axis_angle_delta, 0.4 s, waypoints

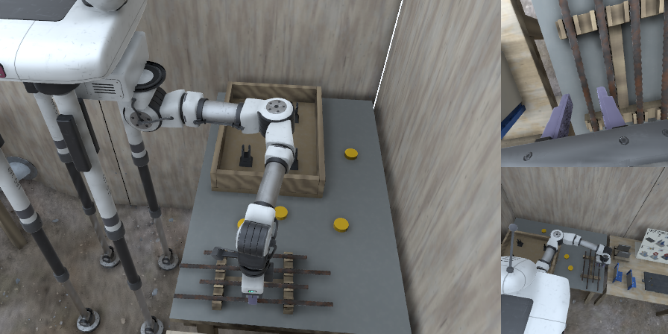R 568 -408 75, 1 0 -100, -2 100 0, 36. Base. Camera 596 -930 1070, -5 68 -73, 100 8 1

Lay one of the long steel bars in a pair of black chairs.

position: -0.1 0.1 -4.5
base: 0.0 0.0 0.0
